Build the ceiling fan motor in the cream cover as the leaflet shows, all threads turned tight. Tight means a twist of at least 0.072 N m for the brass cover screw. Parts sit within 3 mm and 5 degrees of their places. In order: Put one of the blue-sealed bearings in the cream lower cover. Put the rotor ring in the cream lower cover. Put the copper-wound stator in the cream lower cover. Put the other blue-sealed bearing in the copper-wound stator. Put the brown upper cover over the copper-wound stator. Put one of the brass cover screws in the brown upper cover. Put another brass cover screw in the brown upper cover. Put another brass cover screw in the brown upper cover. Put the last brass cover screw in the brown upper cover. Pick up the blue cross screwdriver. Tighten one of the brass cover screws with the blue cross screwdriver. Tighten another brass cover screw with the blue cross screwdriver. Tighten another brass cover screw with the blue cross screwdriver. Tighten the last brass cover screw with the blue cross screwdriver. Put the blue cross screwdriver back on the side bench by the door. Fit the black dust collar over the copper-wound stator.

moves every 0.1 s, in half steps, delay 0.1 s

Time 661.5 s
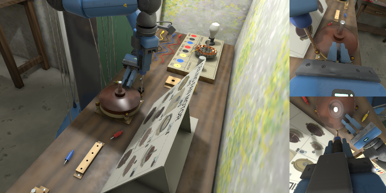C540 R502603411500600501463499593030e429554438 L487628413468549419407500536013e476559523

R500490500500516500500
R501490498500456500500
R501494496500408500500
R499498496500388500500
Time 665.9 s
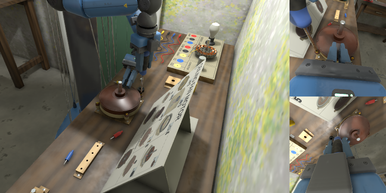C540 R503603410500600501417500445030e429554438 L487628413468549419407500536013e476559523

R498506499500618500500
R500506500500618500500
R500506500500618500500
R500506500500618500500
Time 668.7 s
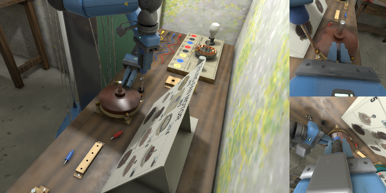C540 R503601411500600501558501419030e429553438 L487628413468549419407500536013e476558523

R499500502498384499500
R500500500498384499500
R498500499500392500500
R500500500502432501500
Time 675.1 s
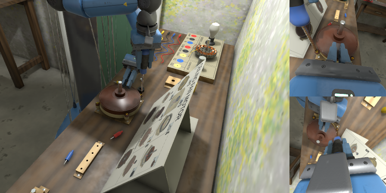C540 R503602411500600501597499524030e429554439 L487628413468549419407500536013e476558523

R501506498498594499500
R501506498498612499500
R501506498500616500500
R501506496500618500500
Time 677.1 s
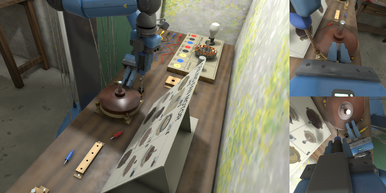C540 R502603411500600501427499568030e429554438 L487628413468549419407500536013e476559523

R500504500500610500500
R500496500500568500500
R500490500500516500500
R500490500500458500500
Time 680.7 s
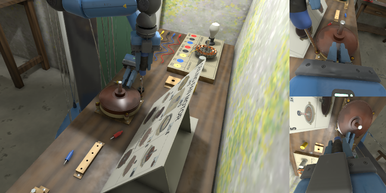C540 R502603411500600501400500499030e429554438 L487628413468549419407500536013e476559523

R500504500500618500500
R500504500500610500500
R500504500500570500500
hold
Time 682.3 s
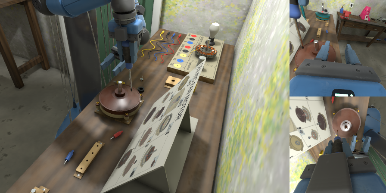C540 R487590400511599495404512524030e417559439 L466611416446522419417498555050e477557529

R389500460485414507500 L441484492478510513500
R387516483489414513500 L472494496488504509500
R388530509494412517500
R407544541500414519500 L497500501
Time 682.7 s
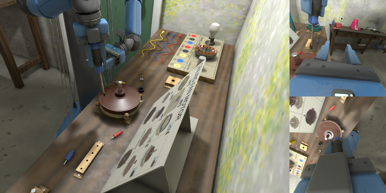C540 R462592394510599493409507459030e401563444 L455607415440506421420499560050e487558527

R431552562506420519500
R455546550508448513500
R470532525506476508500
R484516509
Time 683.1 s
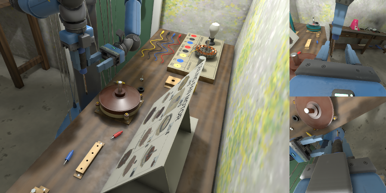C540 R448601404501600499438500422030e390564453 L455607415440506421420499560050e488558527

R495504502501498503500
R500500500502500501500
hold
hold
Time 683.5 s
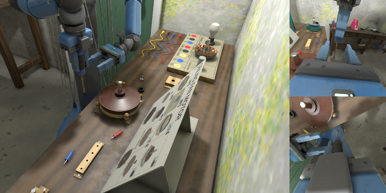C540 R447603404500600501440501420030e388564454 L455607415440506421420499560050e488558527

hold
hold
L496500494
L490500486
L481502476499500497500
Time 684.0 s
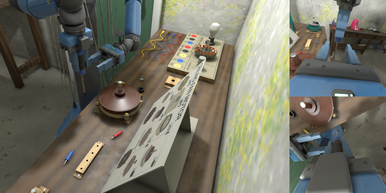C540 R447603405500600501439501420030e388564454 L454607414440506420420499560050e488558527

L473502467
L470502464
L472502465
L480502474
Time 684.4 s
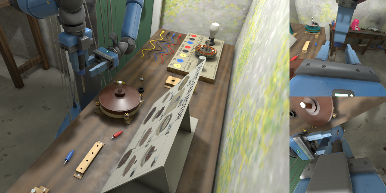C540 R447603405500600501439501420030e388564454 L449608407440506420420500560050e491560521

L486500485
L494500494
hold
hold
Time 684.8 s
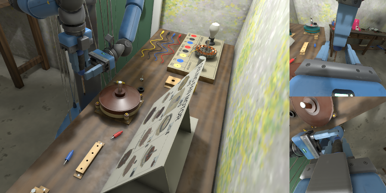C540 R447603404500600501439501420030e388564454 L446608403440506420420500560050e492561517

L500500500500500500460
L500500500500500500460
L500500500500500500460
hold
hold
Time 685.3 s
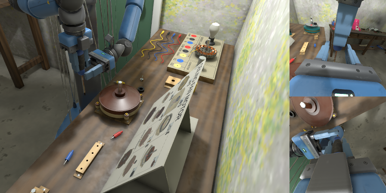C540 R447603405500600501439501420030e388564454 L446608403440506420420500560044e492561517

L499500502500500500463
hold
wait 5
R500500500498500499525
hold
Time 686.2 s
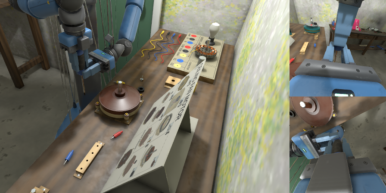C540 R447603405500600501439501420030e388564454 L446608403440506420420500560026e492561517

R500500500500500500500
R500500500
L501498498
hold
R494498504 L508496501501500498500
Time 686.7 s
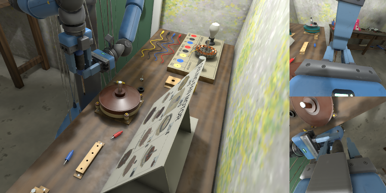C540 R447603405500600501439500420055e388564454 L446608403440506420420500560026e492561517

R485498512 L523492506506500496500
R474500520 L538484512513500492500
R465500528 L552472516519500490500
R456504533 L560462517521498488500
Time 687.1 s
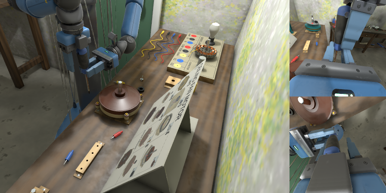C540 R445602407501600501439501420055e386564457 L451607405440513421421500561026e491560521

R455508531 L571452521524498487500
R469500521 L583454530530498481500
R480498514 L597456532535498479500
R492500506 L606460536538498477500
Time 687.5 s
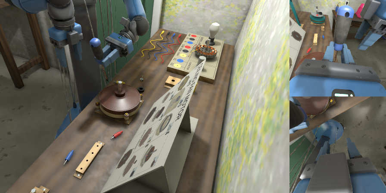C540 R436603413500600501439501420055e378563464 L466598410443535425420498560026e480557529

L613466540538498477500
L617474540538498477500
L620482539537498475500
L623492537537498475500
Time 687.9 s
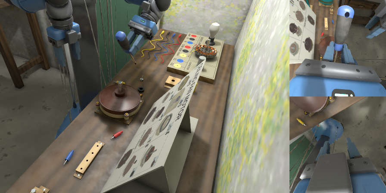C540 R435603414500600501439500420055e377562464 L491590419453563438418495557026e471559520

L623504535536498477500
L623514529537498475500
L625524525537498475500
L622534520537498475500
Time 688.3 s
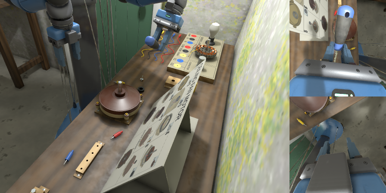C540 R435603414500600501439500420055e377562464 L518591427468585458416495553026e480563504

L620544515537498475500
L617554510535498474500
L611562504535498474500
L605570497532498475500
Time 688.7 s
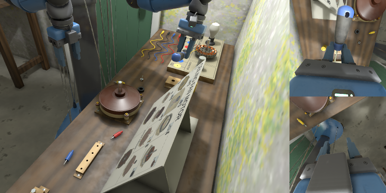C540 R435603414500600501439500420055e377562464 L544601431486597482413496550026e494564491

L598576488524498481500
L588582478512498490500
L578588471504500495500
L569594467
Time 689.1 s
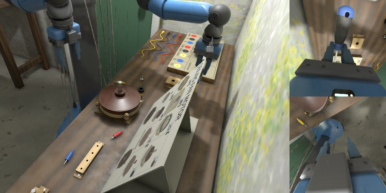C540 R435603414500600501439500420055e377562464 L566618429499600501411498546026e506561481

L554592468
L535582474
L517566483
L503544491
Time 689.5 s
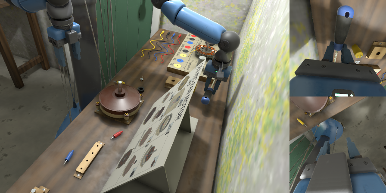C540 R436603414500600501439500420055e377562464 L578638424499600502411499546026e519555471

L498526495498500499500
L496516499
L498508499
L500504500
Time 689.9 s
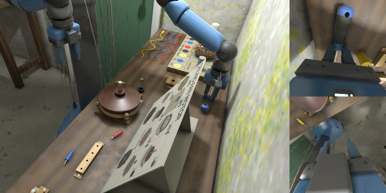C540 R435603414500600501439500420055e377562464 L579645423500600501411499546026e523553468

L501500498
hold
hold
L500500500500500500524
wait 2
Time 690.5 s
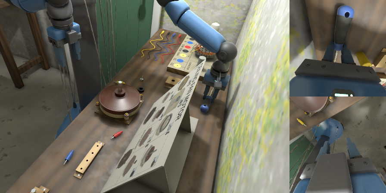C540 R435603414500600501439500420055e377562464 L579645422500600501411499546026e523553468

hold
hold
hold
hold
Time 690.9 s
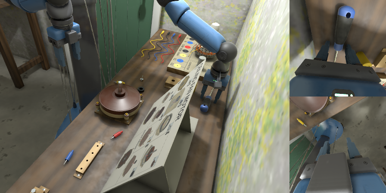C540 R435603414500600501439500420055e377562464 L579646422500600501411499546050e523553468

hold
L500494500
L500482500
L500462500
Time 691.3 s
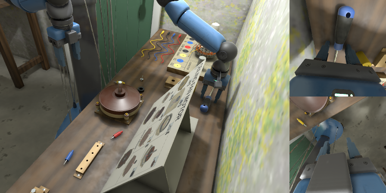C540 R435603414500600501439500420055e377562464 L579645422500600501411499546050e523553468

L497440501
L491428514
L476424543
L450436563
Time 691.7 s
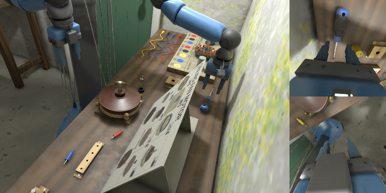C540 R435603414500600501439500420055e377562464 L578631424500600500411500546050e518556472

L415462565500498500500
L388486551
L377498530
L374506514
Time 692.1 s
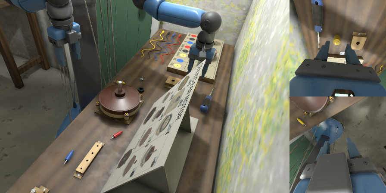C540 R435603414500600501439500420055e377562464 L558624437501600500411500546050e500563487

L372512501500498500500
L373516493
L373518487
L376522484499498502500
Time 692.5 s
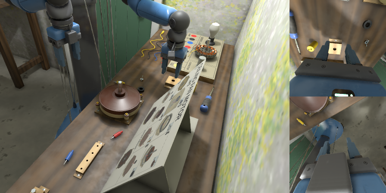C540 R435603414500600501439500420055e377562464 L530626436501600500411501545050e485564500

L381526481
L398528483
L429524490
L459516496
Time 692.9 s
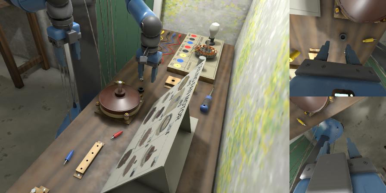C540 R435603414500600501439500420055e377562464 L507631433501600500410501544050e485563509

L481508500
hold
hold
L501514498
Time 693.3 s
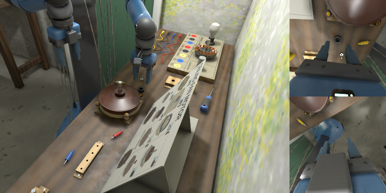C540 R435603414500600501439500420055e377562464 L503633433501600500410501544050e486563510

L499530497
L499546497499498502500
L501554496
L501544498
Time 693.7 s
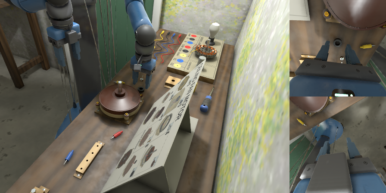C540 R435603414500600501439500420055e377562464 L503641432500600500410500543050e486563508

L500524500
L500510500
hold
hold
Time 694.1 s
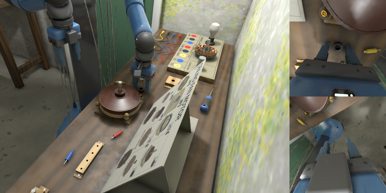C540 R435603414500600501439500420055e377562464 L503646432500600500410500543050e486563506

L498498499500500500460
L500498500502500501460
L500500500500500500460
hold
L499500502500500500460
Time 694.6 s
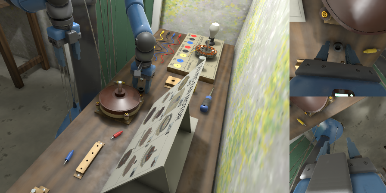C540 R435603414500600501439500420055e377562464 L503646432500600500410500543046e487563506

L500498500500500500468
hold
hold
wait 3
L500490500
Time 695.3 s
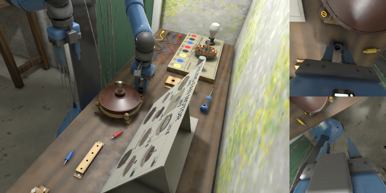C540 R435603414500600501439500420055e377562464 L503646432500600500410500543028e486563506

L499476497500502500500
L488448487500508500500
L477422470500514500500
L464410451502518501500
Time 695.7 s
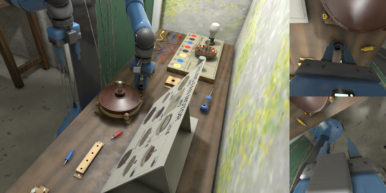C540 R435603414500600501439500420055e377562464 L502639430500600500411500546028e487563507

L454408437502522501500
L448410431501526503500
L446412430499526502500
L450422431500526500500
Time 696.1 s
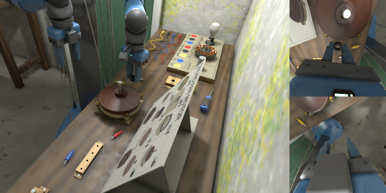C540 R435603414500600501439500420055e377562464 L493619418500600500420500560028e489564498

L454438437500524500500
L466474452499518502500
L479506469499512502500
L493512485
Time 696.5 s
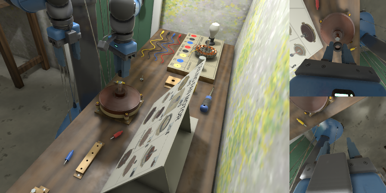C540 R435603414500600501439500420055e377562464 L483607404499600500431500573028e488563483

L499504496500502500500
hold
hold
L500506500
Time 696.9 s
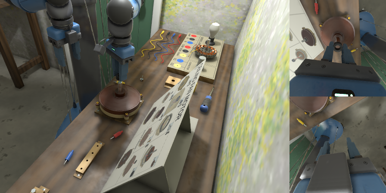C540 R435603414500600501439500420055e377562464 L482609403499600500433499575028e488563481

L500514500
L499520502
L499522502
L500520500498500499500
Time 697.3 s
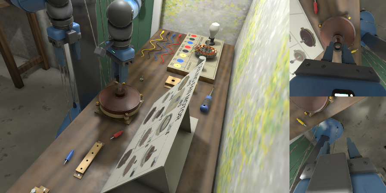C540 R435603414500600501439500420055e377562464 L482611403499600500433499575028e488563482

L500516500
L500512500
L500508500
L500504500
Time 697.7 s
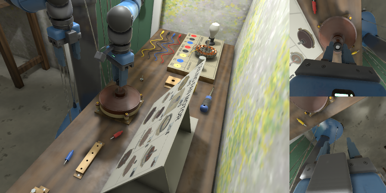C540 R435603414500600501439500420055e377562464 L482615403500600500433500575028e488563482

hold
hold
hold
L500508500
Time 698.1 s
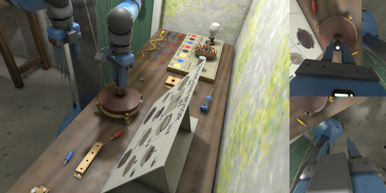C540 R435603414500600501439500420055e377562464 L482616403500600500433500575028e488563483

L500516500
L500524500
L500528500
L500526500
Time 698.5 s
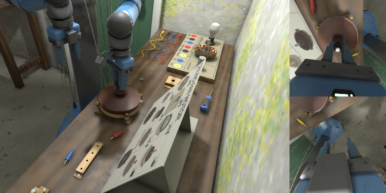C540 R435603414500600501439500420055e377562464 L482620403500600500433500575028e488563483

L500522500
L500516500
L500510500
hold
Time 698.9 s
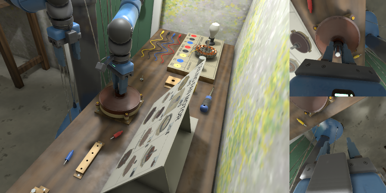C540 R435603414500600501439500420055e377562464 L482624403499600500433500575028e488563483

hold
hold
L500504500500500500514
hold
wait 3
